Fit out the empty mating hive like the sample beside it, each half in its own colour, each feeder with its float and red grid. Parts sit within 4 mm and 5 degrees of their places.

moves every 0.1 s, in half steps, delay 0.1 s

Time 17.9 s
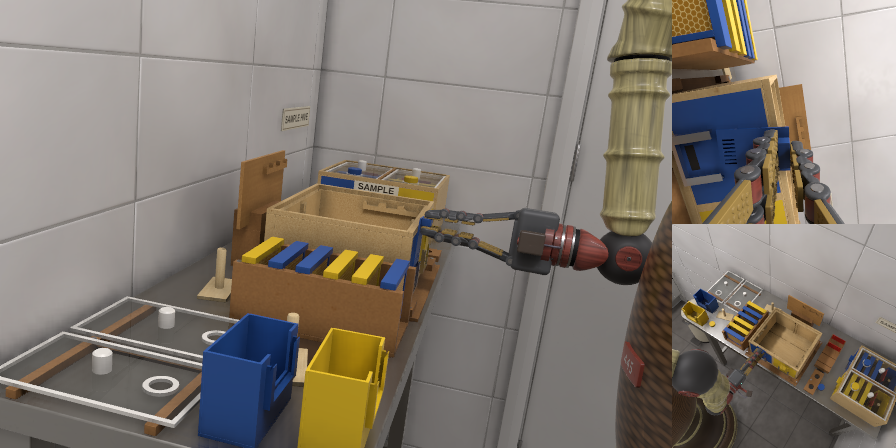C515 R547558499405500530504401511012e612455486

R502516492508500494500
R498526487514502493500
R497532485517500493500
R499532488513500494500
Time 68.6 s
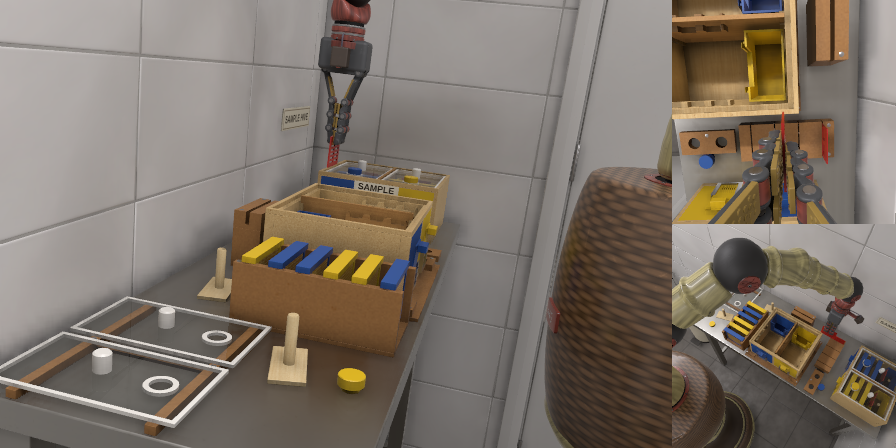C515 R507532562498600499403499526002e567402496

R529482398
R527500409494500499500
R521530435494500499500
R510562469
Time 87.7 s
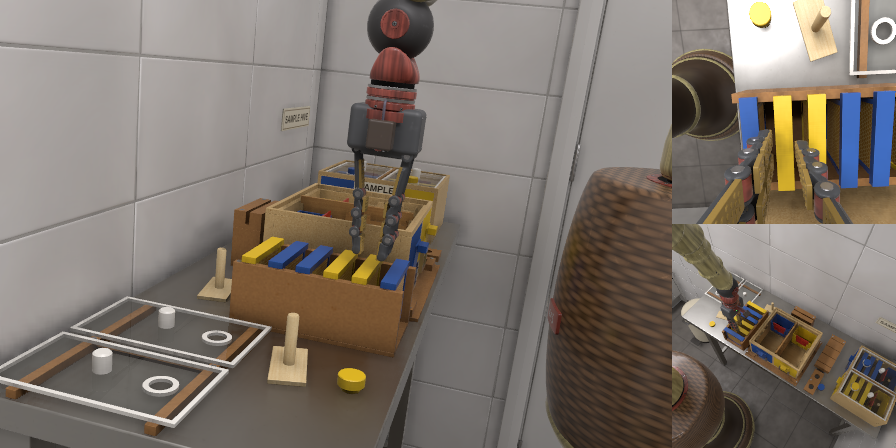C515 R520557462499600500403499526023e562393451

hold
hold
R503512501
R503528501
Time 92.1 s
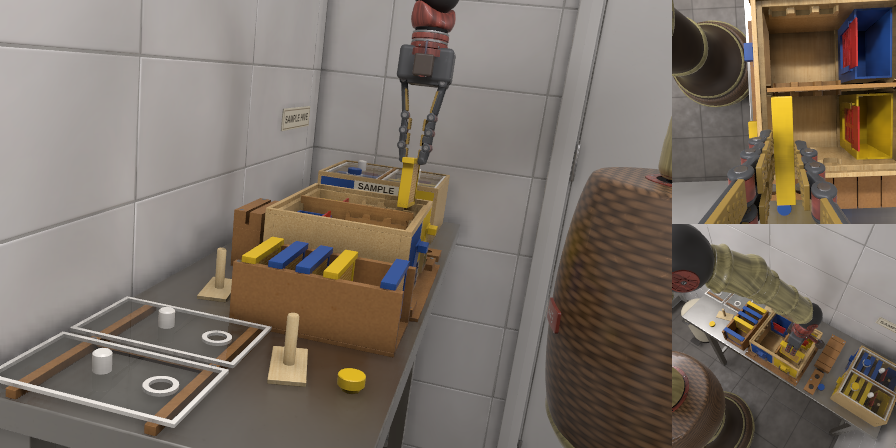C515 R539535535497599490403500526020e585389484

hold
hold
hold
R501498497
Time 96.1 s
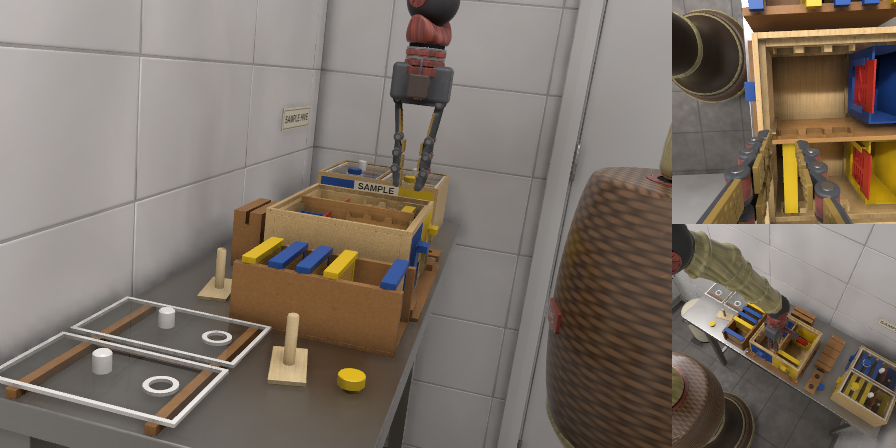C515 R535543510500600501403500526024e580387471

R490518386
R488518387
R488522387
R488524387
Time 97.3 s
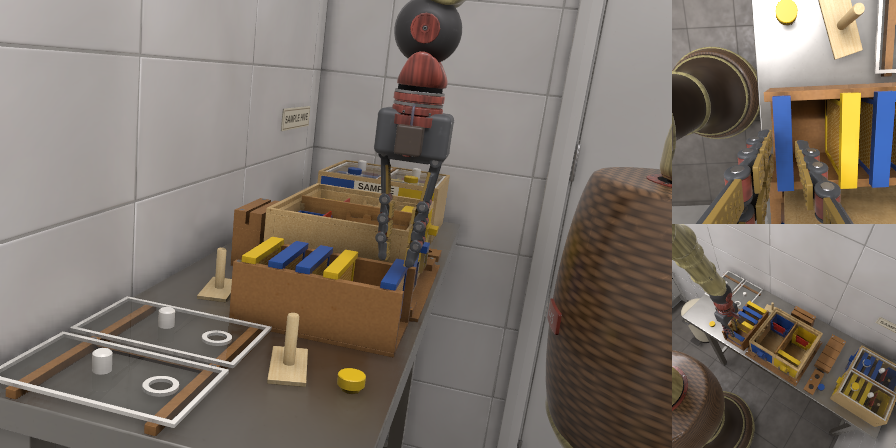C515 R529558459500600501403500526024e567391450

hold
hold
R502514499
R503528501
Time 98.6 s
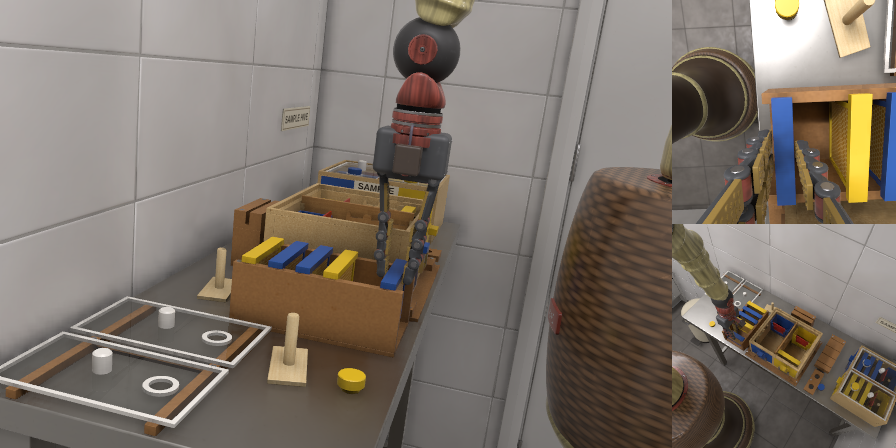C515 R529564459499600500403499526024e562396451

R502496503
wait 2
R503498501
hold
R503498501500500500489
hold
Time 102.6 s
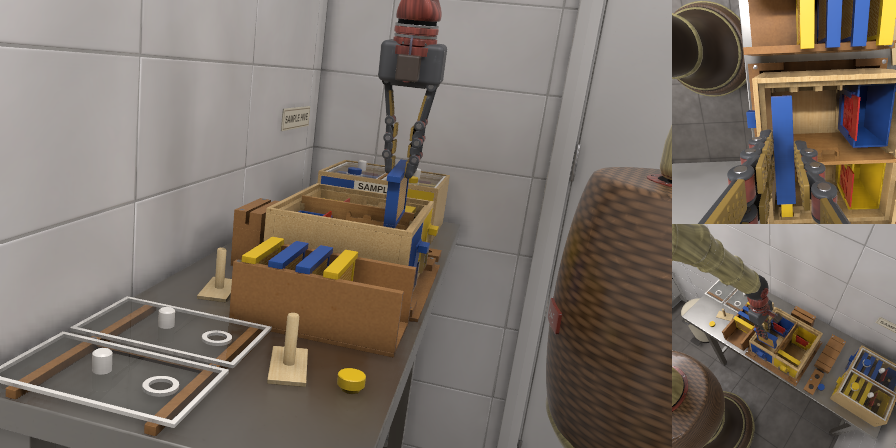C515 R530535501502599510403500526020e582382460

hold
hold
R503514498
R505528497
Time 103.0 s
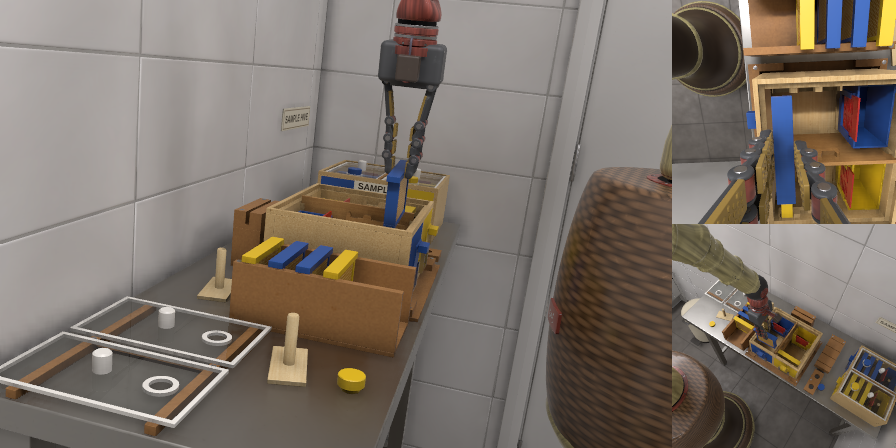C515 R531536501502599510403500526020e581383461

R504526495500502500500
R498514494
R502524499494500502500
R506544508486500505500
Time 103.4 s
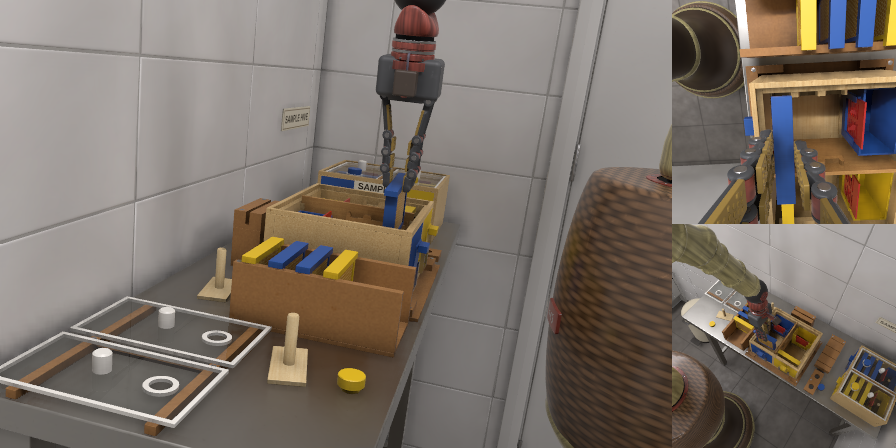C515 R530542500502600509404500526020e578386463

R505556511485500506500
R504554509489500505500
R502538506
R504522502
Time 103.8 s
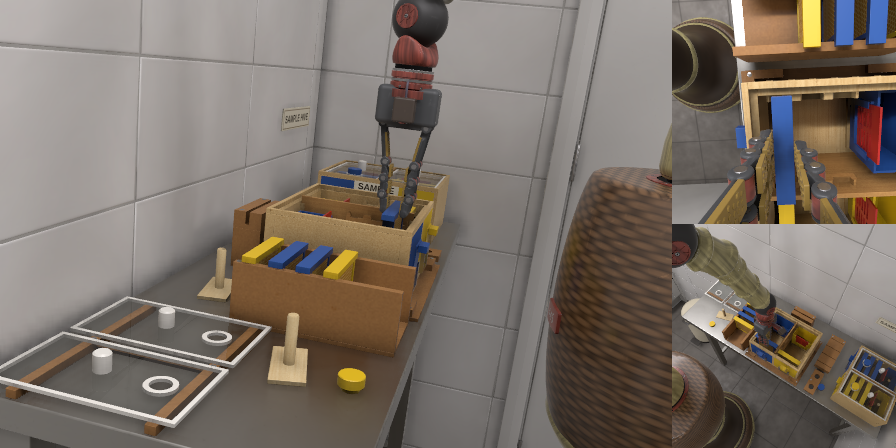C515 R531553503499600500403499526020e572392472

R504512499
R506510501500500500500
R503516501
R501520497
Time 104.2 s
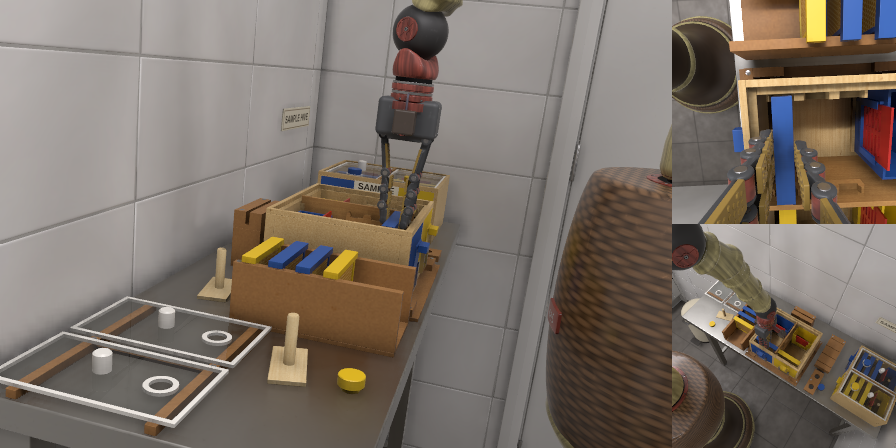C515 R531557503499600500404499526020e570395474

R502514496
hold
hold
R503498498500502500510
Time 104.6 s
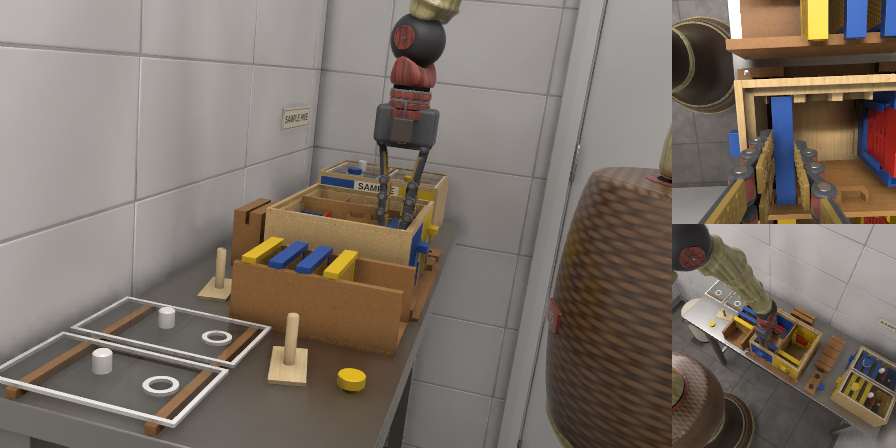C515 R531559503499600500403500526020e569396475

R503498498500502500504
R503496498
R503476498
R502452496
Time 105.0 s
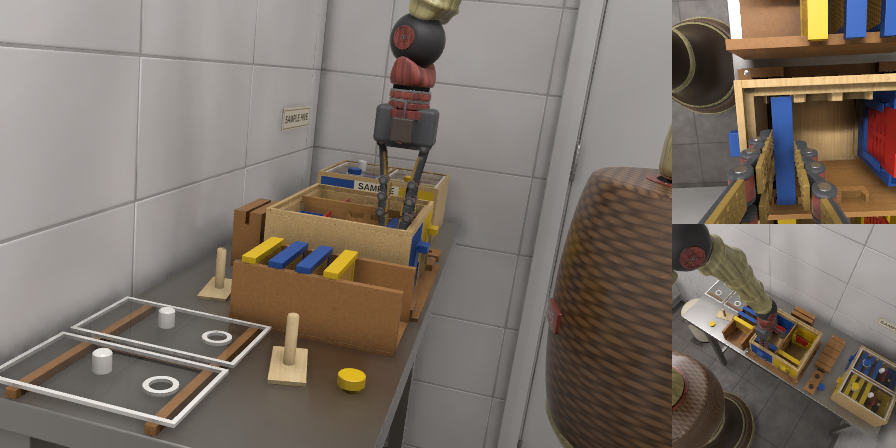C515 R531558503500600500403500526023e570395474

R500430490
R494430480
R479448456
R462470434
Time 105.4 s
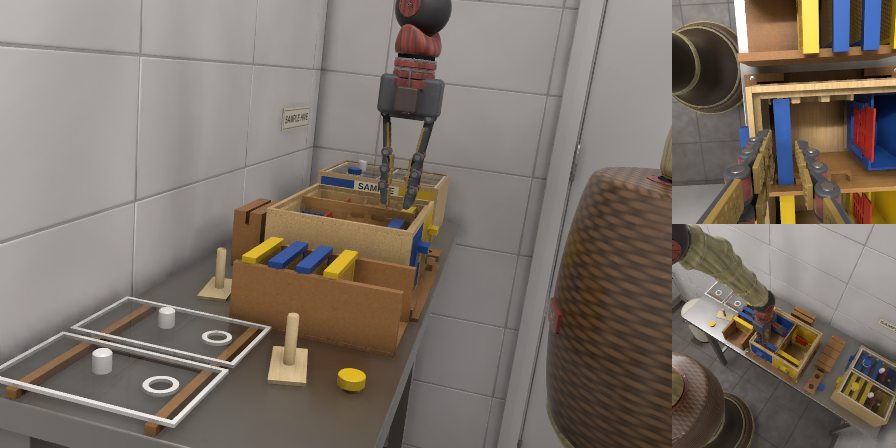C515 R530546500499600500404499527024e576389469

R453494418
R453506411
R457514408
R456516411
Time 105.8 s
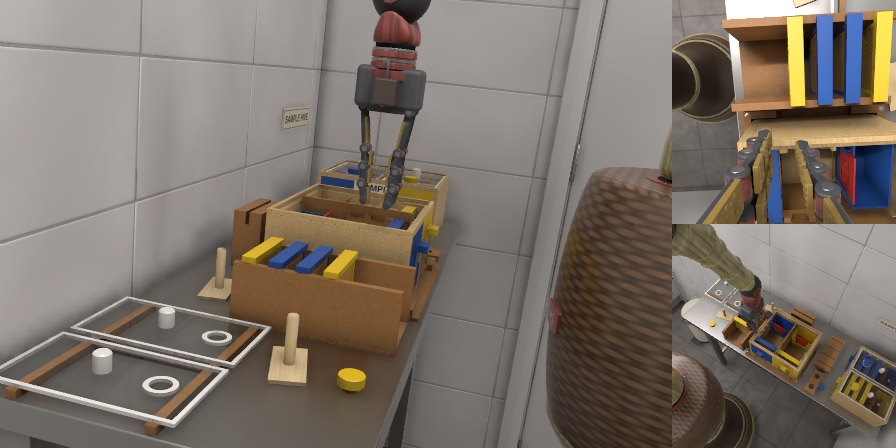C515 R519546481500600501404500527024e571388458

R458526417
R462538424
R475548447498498501500
R487548470
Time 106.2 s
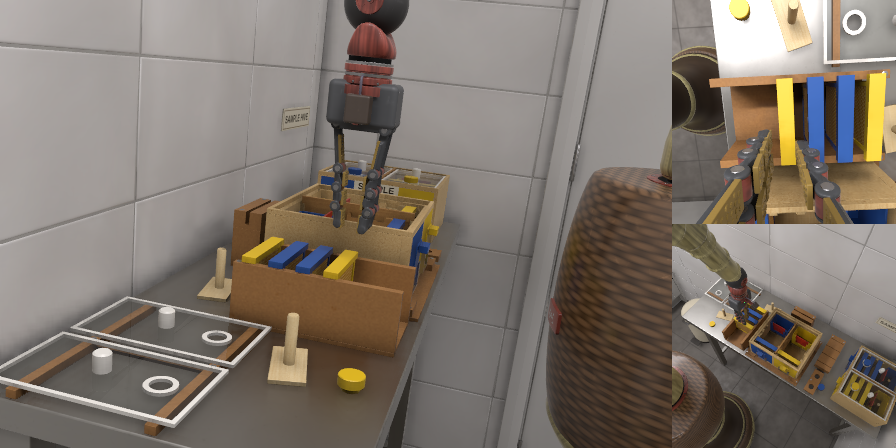C515 R511553466500600501403500526024e561393452

R496530491
R502510499
hold
hold
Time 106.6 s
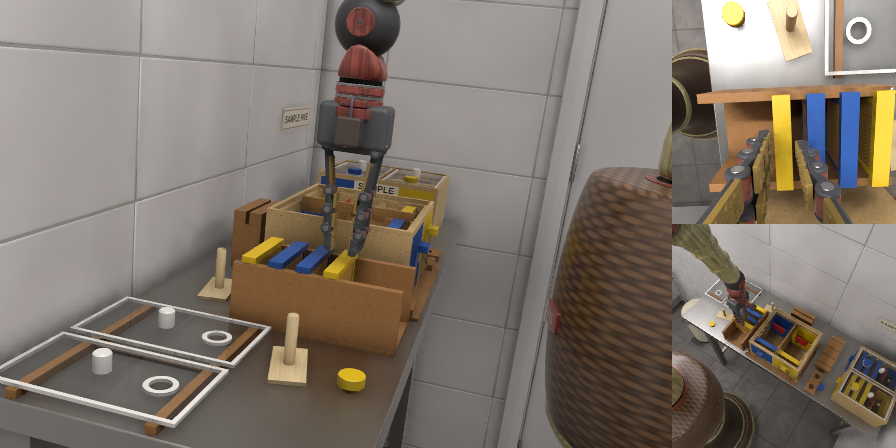C515 R510558464500600500403500526024e558396452

hold
hold
R498514501
R501528502
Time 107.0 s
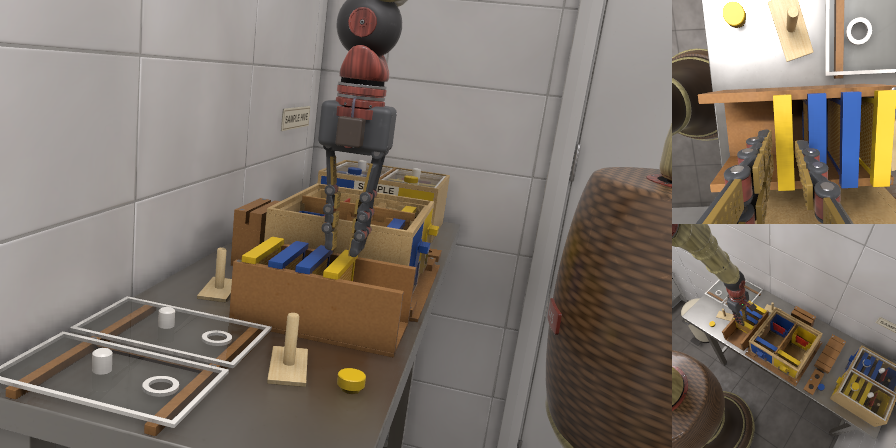C515 R510558464500600500403500526024e558396452

R503532501
R503524501
R503512501
hold
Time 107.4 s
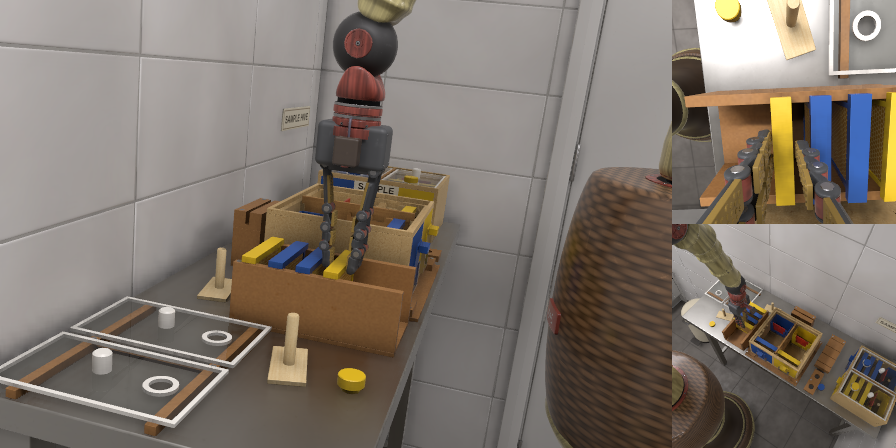C515 R510565464500600500403500526024e554401453

hold
hold
hold
hold
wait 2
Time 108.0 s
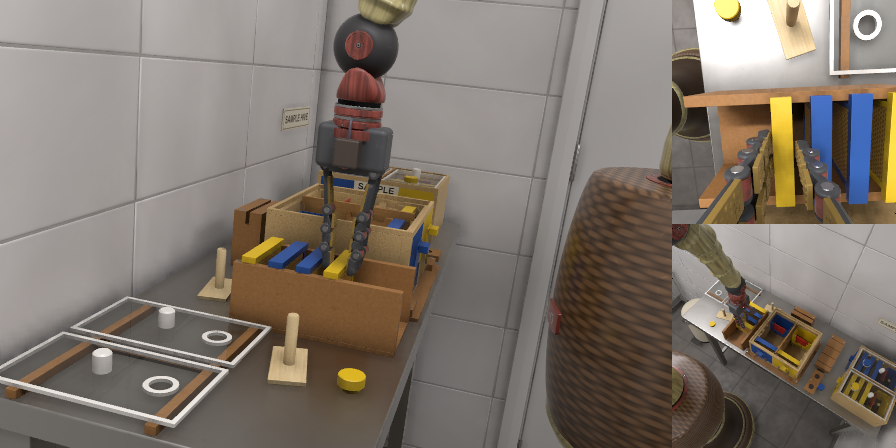C515 R510564464500600500403500526024e554401453

hold
R504496502500500500488
hold
R501496502
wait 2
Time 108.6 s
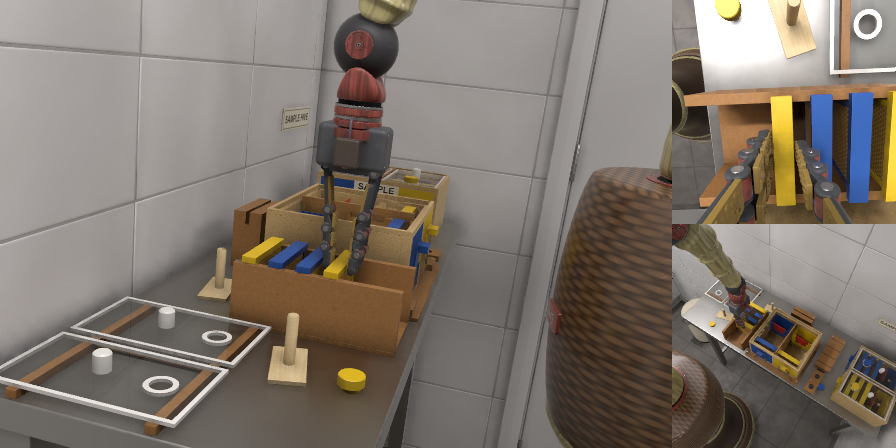C515 R510564464500600500403500526020e554400453

hold
hold
hold
R503482501
R503456501
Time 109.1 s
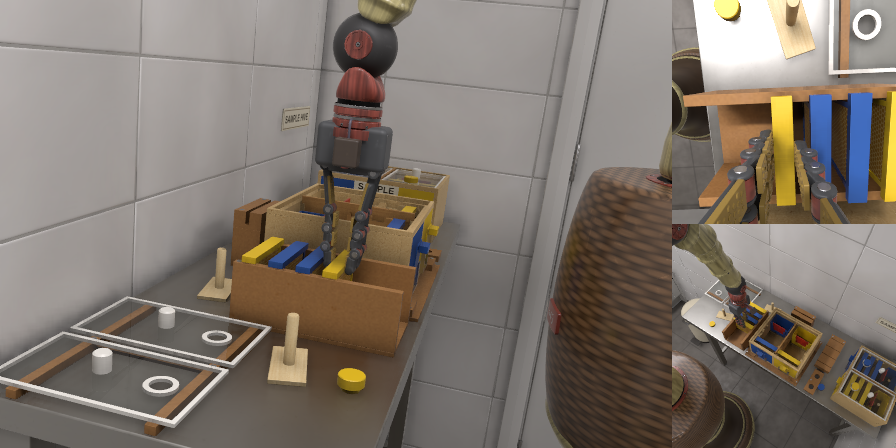C515 R510564464500600500403500526019e555400453

R503432501
R504424499
R503422501
R501420502
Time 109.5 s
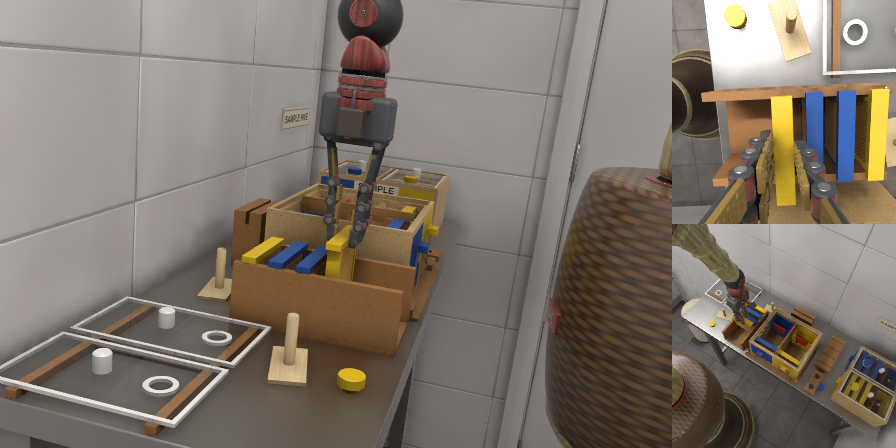C515 R510551464499600500403499526019e564390451

R503416512
R509408530
R518418555497500499500
R526440584496500501500
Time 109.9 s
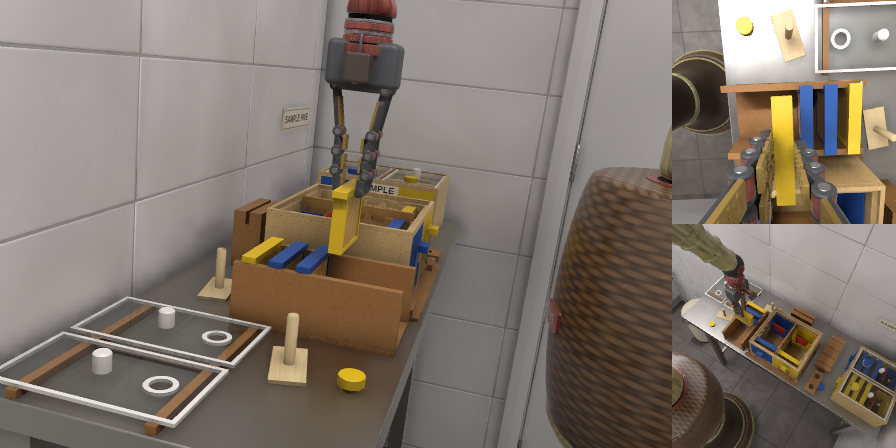C515 R511533468499600500403499526019e577382450

R531466605496502501500
R532482614496502501500
R534490613497500499500
R534490613498500501500
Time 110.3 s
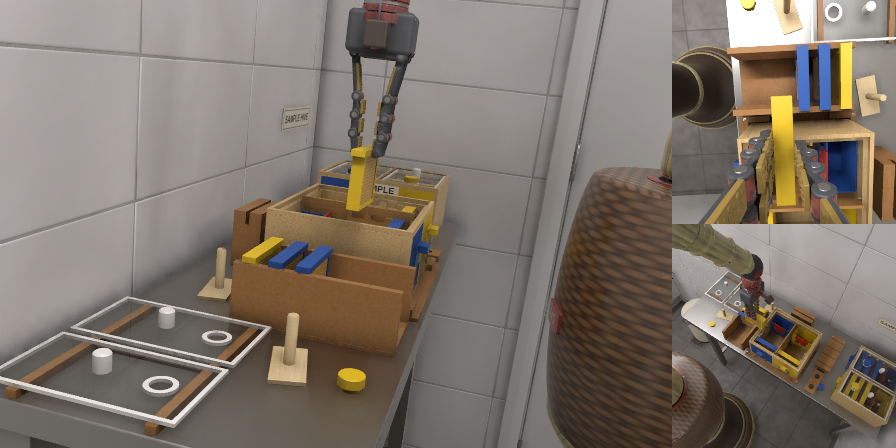C515 R518527489498600495404500526019e582381459

R534488613498500501500
R534488610498500501500
R534488610497500499500
R533490611497500499500
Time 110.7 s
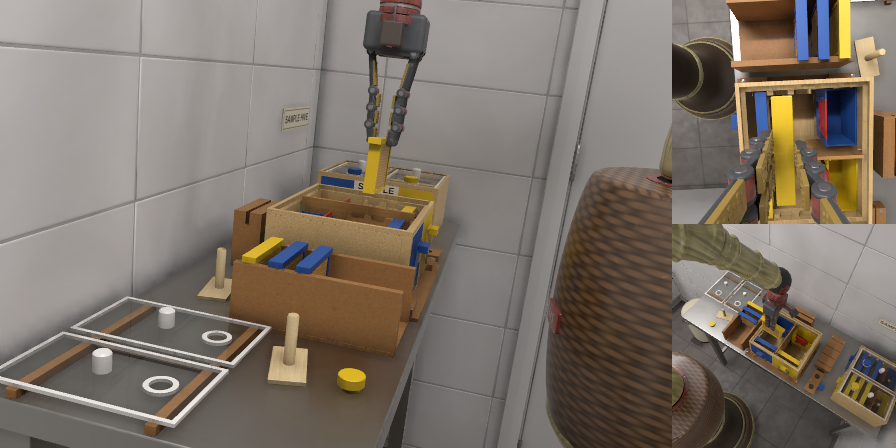C515 R524524512497600493403499526019e583383470

R532504607498500501500
R530524596498502501500
R522542567
R511556534
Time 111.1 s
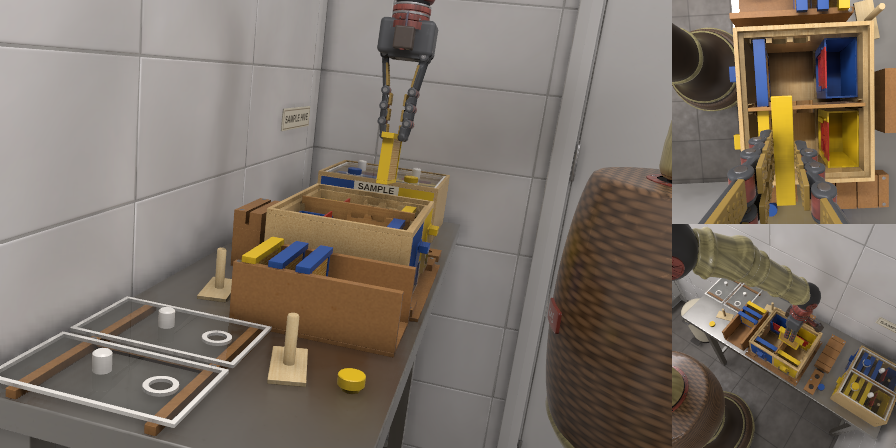C515 R531527534497599489404500527019e582389483

R505550507
R502526496
hold
R503496498
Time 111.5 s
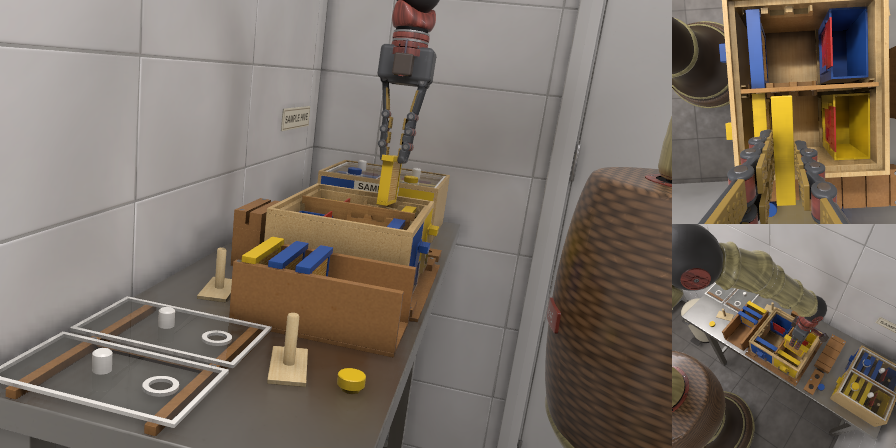C515 R531536537497599490404500527019e580392486

hold
hold
hold
hold
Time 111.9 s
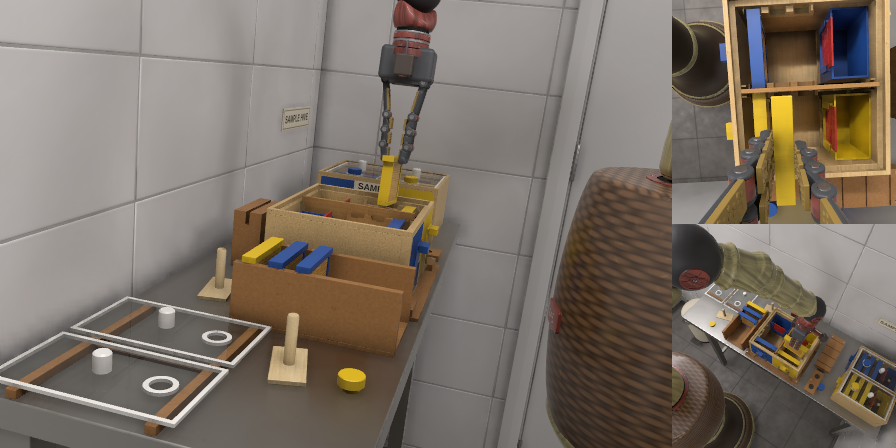C515 R531536537497599490404500527019e580392486

R501496494
hold
hold
hold
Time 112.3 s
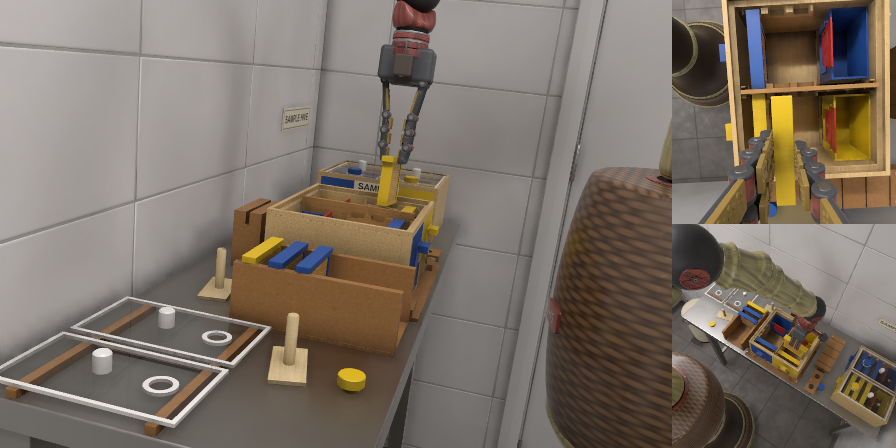C515 R531536536497599490404500527019e580392486

R504512499500498500500
R504526499
R504524502
R502514503
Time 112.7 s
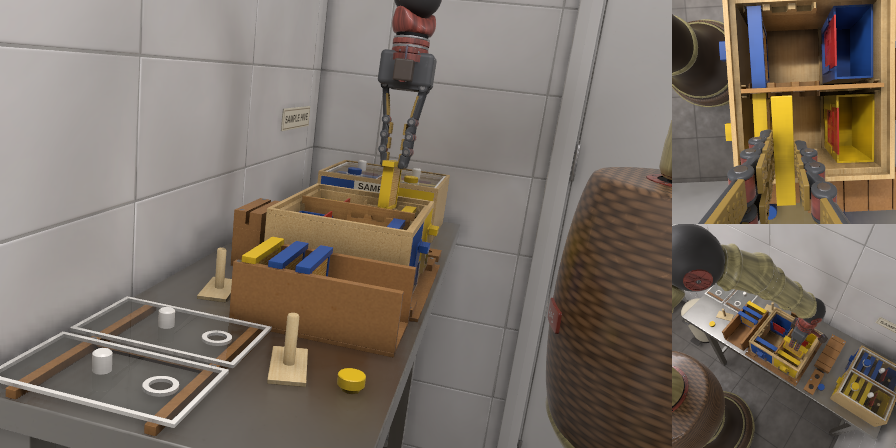C515 R532539536497599490403500526019e579394487

R502524496509500499500
R499542488515500497500
R497554485515500497500e466522504
R497552488511500498500
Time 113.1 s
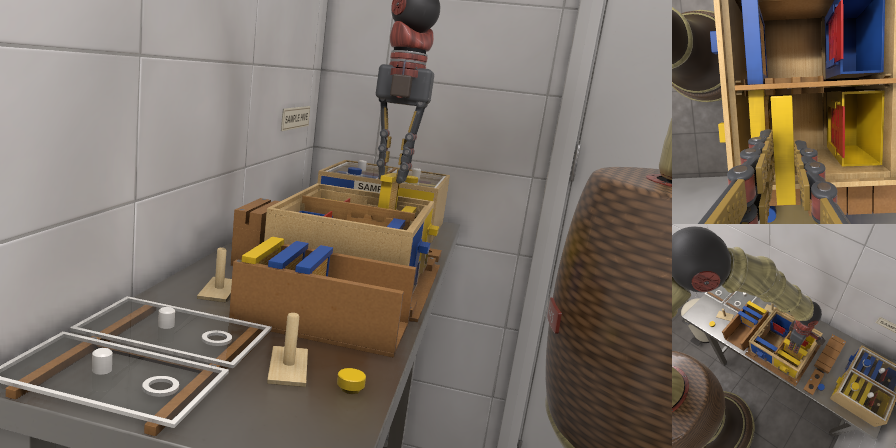C515 R531547536499600497403500526020e575397488

R498540494
R501524494
R503510493
R503510491
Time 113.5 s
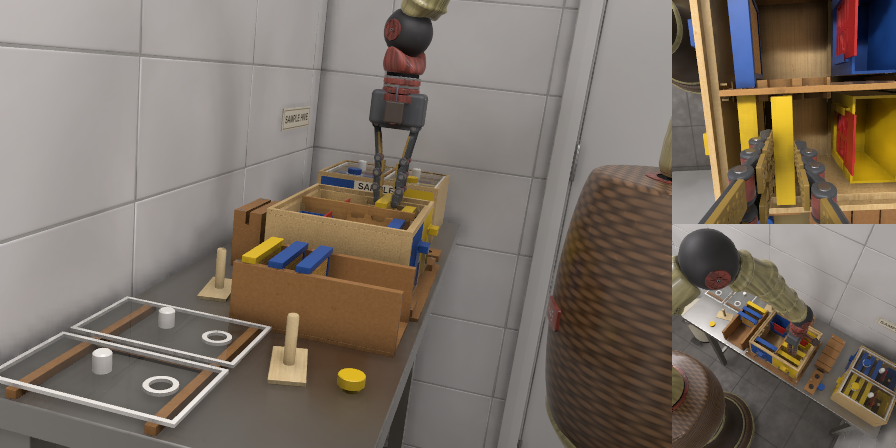C515 R530555535500600500403500526019e572400490

R504516495
R504520499
R503514501
hold
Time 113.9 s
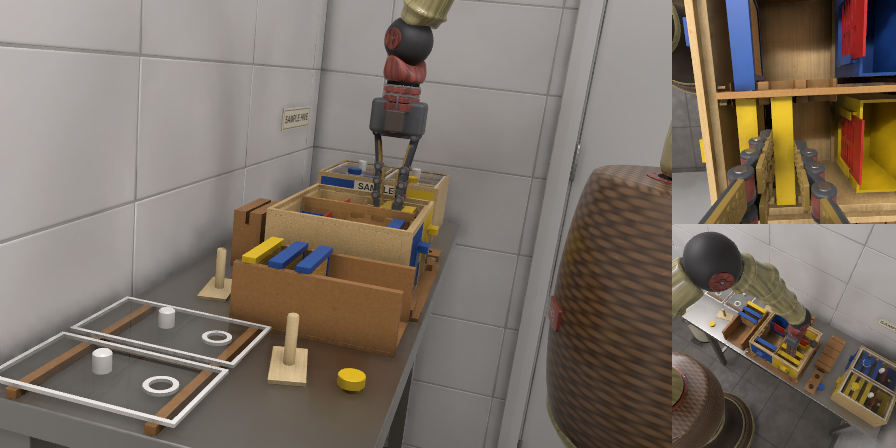C515 R531559534499600500403500526019e571403491

hold
R502498496500500500510
R502498496500500500504
hold
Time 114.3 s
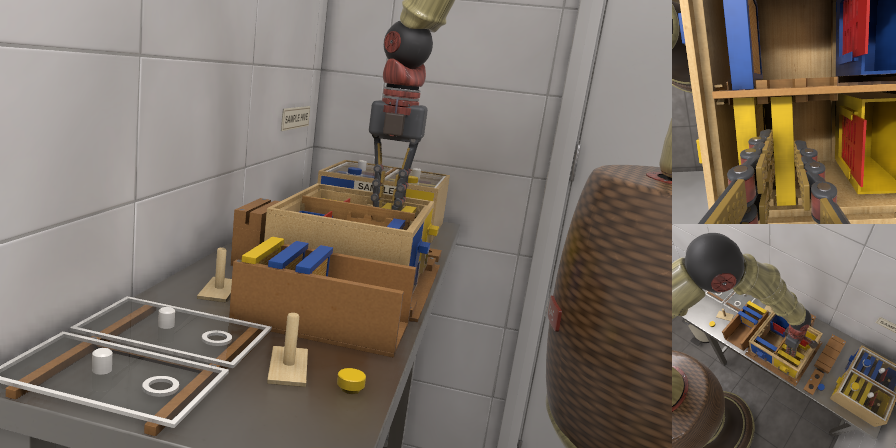C515 R531559535500600500403500526019e571403491

hold
hold
hold
R502492499
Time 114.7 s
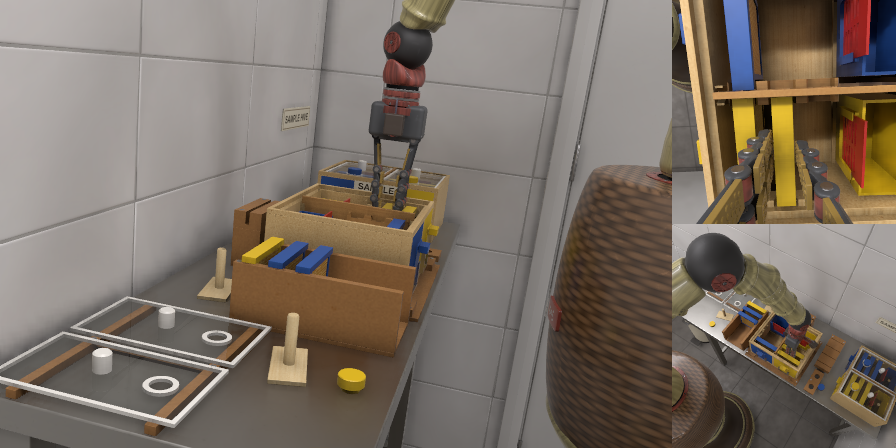C515 R531559535500600500403500526024e571403491

R502468499
R502442499
R503420498
R502420492
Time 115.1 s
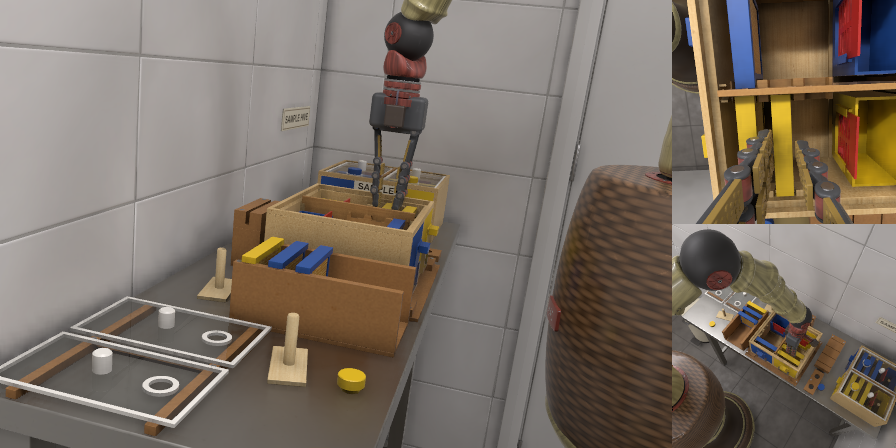C515 R531554535499600500403499526024e573400489

R487440467
R474468433
R461492408
R456506397
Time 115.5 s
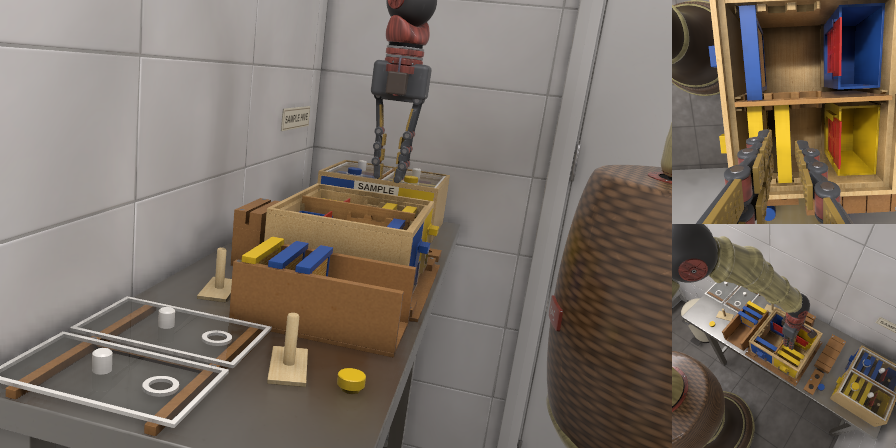C515 R528542528499600500403499526024e576392481

R456514394
R459516395
R459516395
R459518395
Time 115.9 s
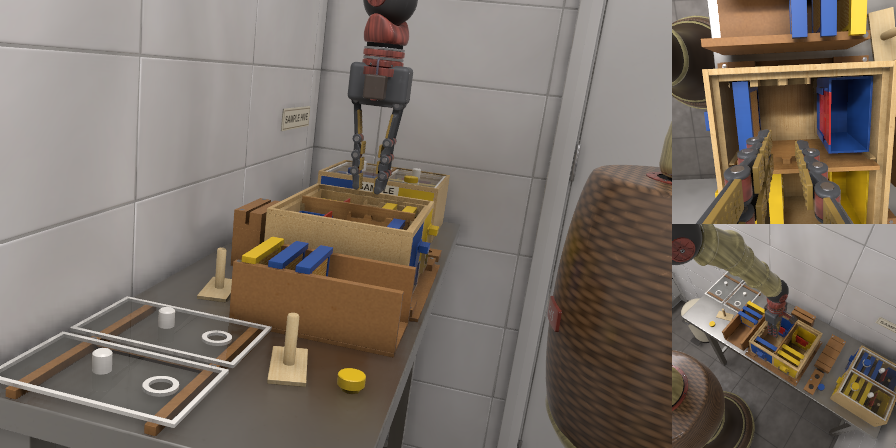C515 R517545504500600501403500526024e569392469

R459522395
R458524396
R458526396
R458528400
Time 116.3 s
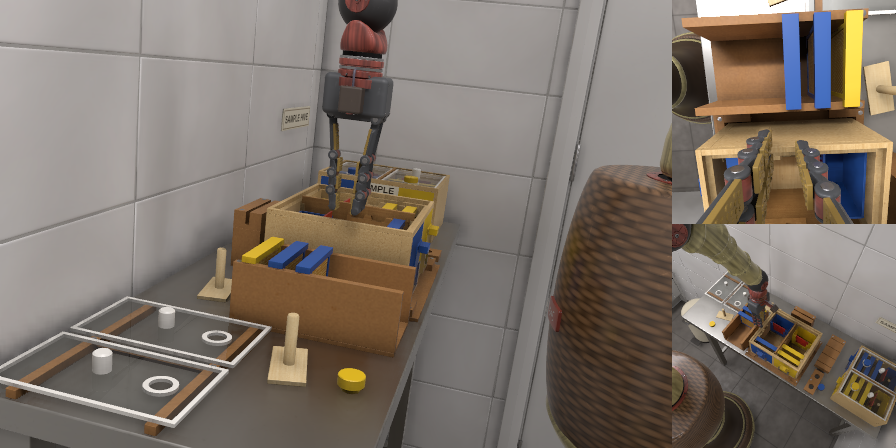C515 R509550485500600501403500526024e563393461

R468532418
R478532440
R488520469
hold
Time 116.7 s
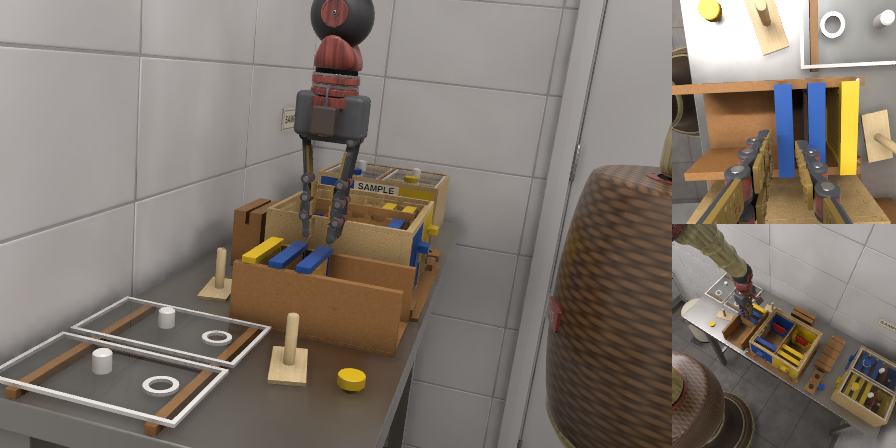C515 R502556468500600501403500526024e555398453

hold
R504498502
hold
hold
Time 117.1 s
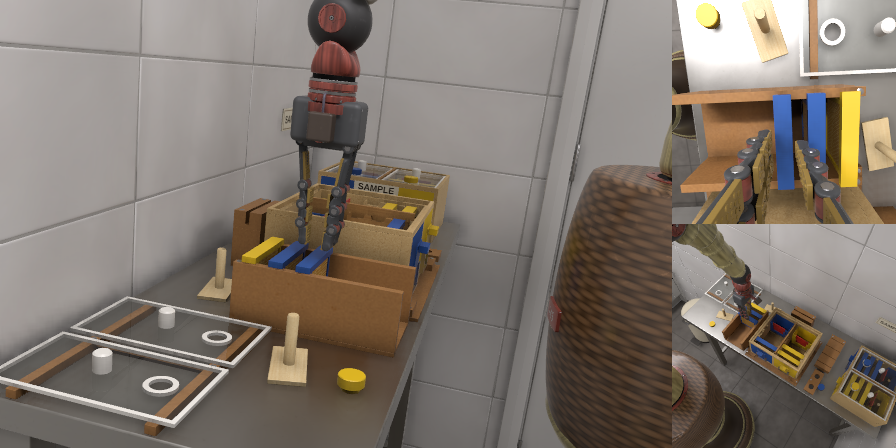C515 R501557467500600500403500526024e554399453

R501514502
R503528501
R503532501
R501524502
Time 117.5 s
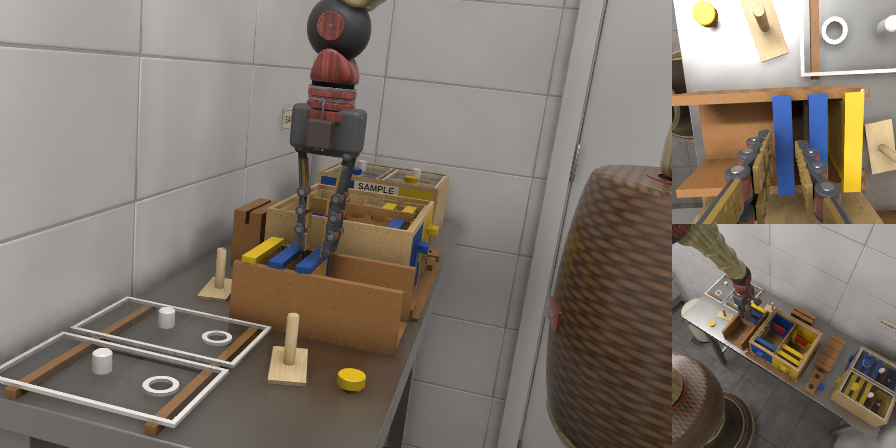C515 R501562467500600500403500526024e551402454

R503512501
hold
hold
hold
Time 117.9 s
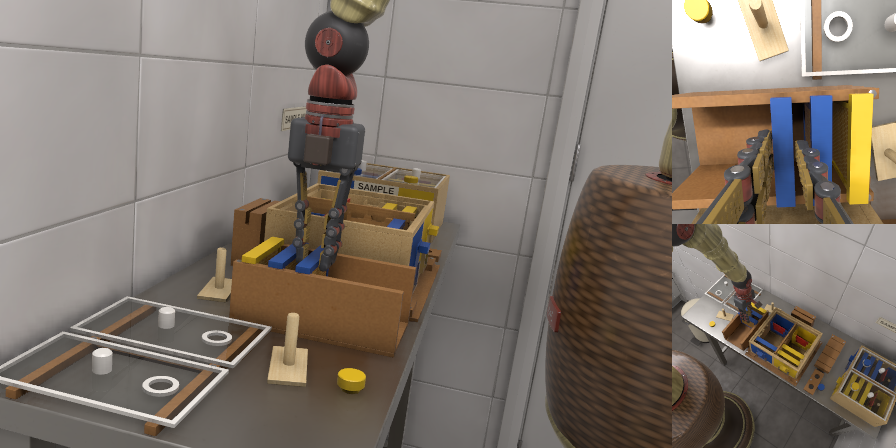C515 R501564467500600500403500526024e550403454

hold
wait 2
R502496503
hold
hold
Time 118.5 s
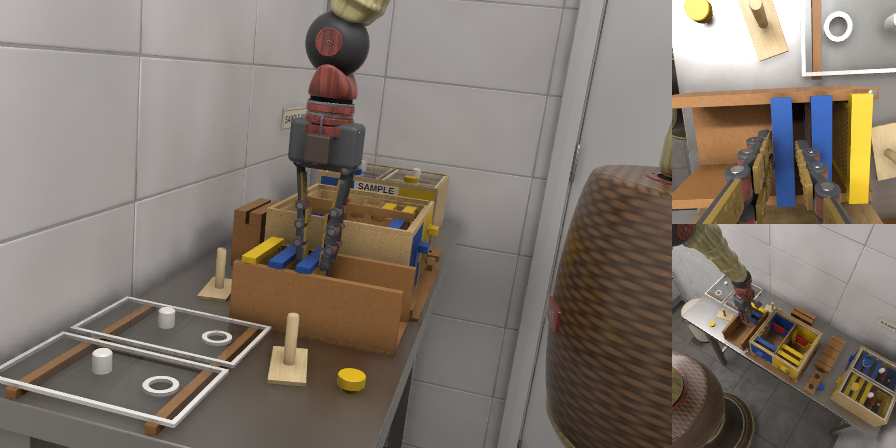C515 R501564467500600500403500526024e550403454

hold
R503498501500500500489
hold
hold
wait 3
